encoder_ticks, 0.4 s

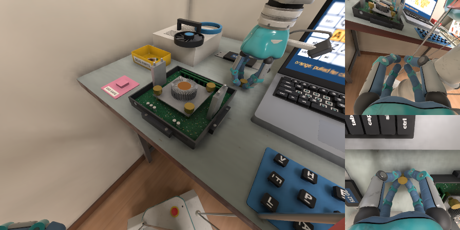R joints 60 75 -81 126 74 -69 -8, 343 -309 867, 1 1 -100, 28 96 1, 13, tips 0 -13 123, 14 0 123, 0 14 123, -13 0 123. L joints -16 55 -45 134 -83 23 -102, 169 99 872, 19 -95 -26, -33 -31 89, 13, tips 0 14 123, 13 0 124, 0 -13 124, -13 0 123. Torso joints 477. Base. Head -21 50. Camera 148 -28 1066, 60 -23 -77, -36 -93 0
2734,2901,1124,3477,2886,1264,1960,13,0,-13,123,14,0,123,0,14,123,-13,0,123,1866,2677,1538,3570,1098,2310,885,13,0,14,123,13,0,124,0,-13,124,-13,0,123,477,0,0,2048,1806,2617

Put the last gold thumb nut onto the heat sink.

2764,2907,1135,3489,2921,1242,1884,0,0,-2,116,-3,0,114,0,-3,113,2,0,114,1866,2677,1538,3570,1099,2311,884,13,0,14,123,14,0,124,0,-13,124,-13,0,123,478,0,0,2048,1806,2617
